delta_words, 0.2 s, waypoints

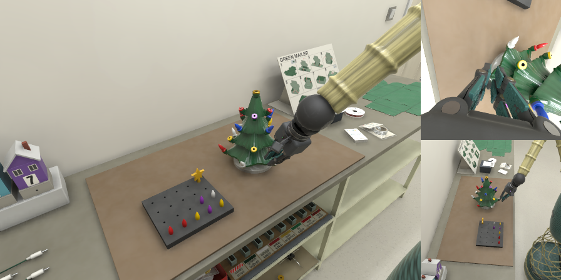R 178 488 634, -26 88 40, -32 -47 82, 11. Base. Camera 1466, -3 54 84, 100 5 0

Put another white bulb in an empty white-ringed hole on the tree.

R right 8 down 5 away 7 tipaway 1 ccw 1 close 11 B500500500
